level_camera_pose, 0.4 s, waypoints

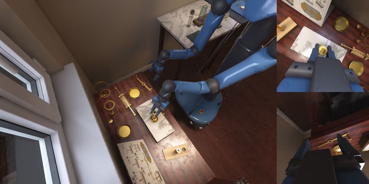R 70 991 713, -36 92 -16, 29 -5 -96, 94. L 52 874 315, -36 83 -43, -77 0 64, 28. Base. Camera 1054, -6 88 48, 100 6 0
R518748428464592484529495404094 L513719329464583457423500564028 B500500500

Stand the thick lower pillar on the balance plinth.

R517747428 L513719329469583453417500556000
